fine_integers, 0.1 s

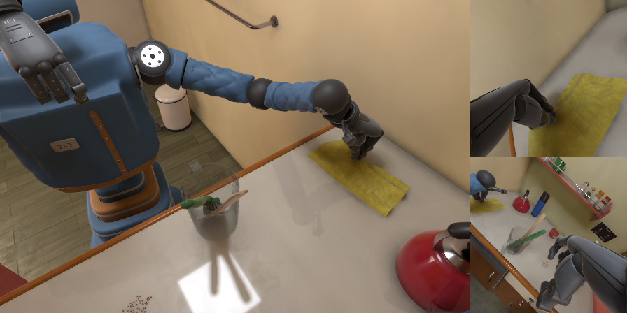R 409 80 315, 0 0 -100, 94 35 0, 28, tips 17 16 108, 27 77 109, 6 44 75, -13 40 66. L 533 655 37, 0 2 -100, -12 -99 -2, 0, tips 15 -40 125, 23 -47 124, 6 -52 126, -13 -48 121. Camera 897 199 602, -64 22 -74, 38 92 -5
40920,8023,31463,17912,25767,-15,2831,1736,1562,10791,2674,7689,10852,560,4396,7464,-1309,4004,6628,53265,65545,3698,-31116,1862,3,0,1508,-4027,12455,2345,-4672,12361,560,-5217,12552,-1264,-4777,12055

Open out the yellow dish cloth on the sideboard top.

40916,8002,31467,17913,25766,-16,2840,1745,1567,10793,2664,7724,10857,560,4372,7423,-1336,4068,6556,53122,66367,2347,-31112,1718,10,0,1858,-5877,11805,2245,-3923,12061,560,-4467,12251,-1264,-4808,12050
